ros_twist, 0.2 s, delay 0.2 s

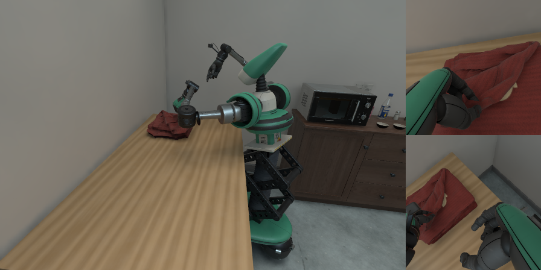R 462 36 1166, -22 64 -73, 76 -36 -54, 27, tips 15 18 124, 15 76 125, 6 43 74, -10 40 66, -21 39 59. L 556 221 942, 18 -33 -93, -59 -79 17, 0, tips 15 -40 123, 16 -56 124, 6 -45 63, -10 -43 56, -22 -41 51. Base. Camera -498 1199 1434, 59 -69 -42, -75 -66 4

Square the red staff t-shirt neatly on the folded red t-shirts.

right_twist: {linear: {x: 0.000, y: 0.000, z: 0.000}, angular: {x: 0.00, y: 0.00, z: 0.00}}
right_gripper: {position: 0.027}
right_thumb: {thumb_x: 0.000, thumb_y: 0.000, thumb_z: 0.000}
right_index: {index_x: 0.000, index_y: 0.000, index_z: 0.000}
right_middle: {middle_x: 0.000, middle_y: 0.000, middle_z: 0.000}
right_ring: {ring_x: 0.000, ring_y: 0.000, ring_z: 0.000}
right_little: {little_x: 0.000, little_y: 0.000, little_z: 0.000}
left_twist: {linear: {x: 0.045, y: 0.087, z: 0.054}, angular: {x: -0.11, y: 0.05, z: -0.08}}
left_gripper: {position: 0.000}
left_thumb: {thumb_x: 0.000, thumb_y: 0.000, thumb_z: 0.000}
left_index: {index_x: 0.000, index_y: 0.000, index_z: 0.000}
left_middle: {middle_x: 0.000, middle_y: 0.000, middle_z: 0.000}
left_ring: {ring_x: 0.000, ring_y: 0.000, ring_z: 0.000}
left_little: {little_x: 0.000, little_y: 0.000, little_z: 0.000}
cmd_vel: {linear: {x: 0.000, y: 0.000}, angular: {z: 0.00}}
